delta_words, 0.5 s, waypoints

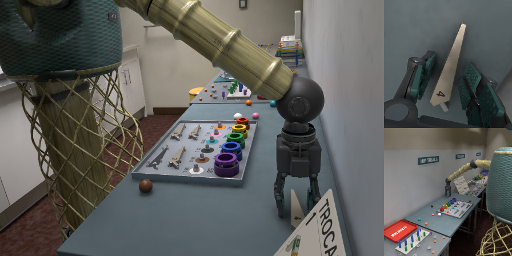R 184 411 572, 0 100 0, 98 0 -20, 49. Base. Camera 431, -3 35 93, 100 9 0

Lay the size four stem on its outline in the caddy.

R right 0 tipaway 0 close 41 B500500500
